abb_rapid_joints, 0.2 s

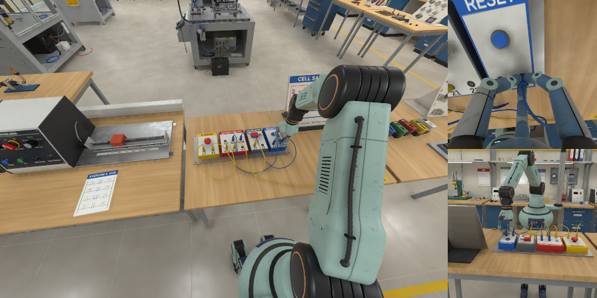R joints 20 41 87 3 44 108, 517 -195 67, 1 -1 -100, -64 -77 0, 6, tips 0 -10 145, 11 5 146, -10 5 146. Torso joints 275. Base. Camera 43 201 715, 58 -8 -81, -14 -99 0
MoveAbsJ [19.8,41.4,86.9,3.2,43.8,108.2], vmax, fine, tool0;
g_MoveTo 5.9;
Set_thumb [0.0,-9.8,145.3];
Set_index [10.6,5.5,145.8];
Set_middle [-10.0,4.8,146.2];
Set_torso [275.5];
Set_base [0.0,0.0,0.0];

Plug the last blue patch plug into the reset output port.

MoveAbsJ [19.9,41.5,86.9,3.3,43.8,108.1], vmax, fine, tool0;
g_MoveTo 0.0;
Set_thumb [0.0,-10.8,145.3];
Set_index [11.6,5.5,145.8];
Set_middle [-11.0,4.8,146.1];
Set_base [0.0,-0.1,0.0];
